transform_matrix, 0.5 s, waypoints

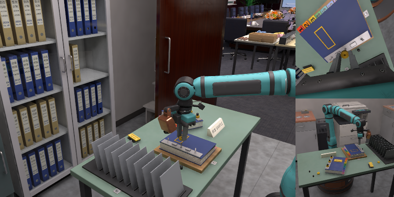R 428 282 115, 0 0 -100, -99 11 0, 24. Base. Camera -249 1011 695, 72 -58 -38, -62 -78 0
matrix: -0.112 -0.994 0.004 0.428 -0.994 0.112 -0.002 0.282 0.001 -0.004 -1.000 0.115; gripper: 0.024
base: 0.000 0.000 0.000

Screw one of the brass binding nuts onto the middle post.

matrix: -0.105 -0.994 0.002 0.427 -0.994 0.105 0.003 0.284 -0.003 -0.002 -1.000 0.112; gripper: 0.000
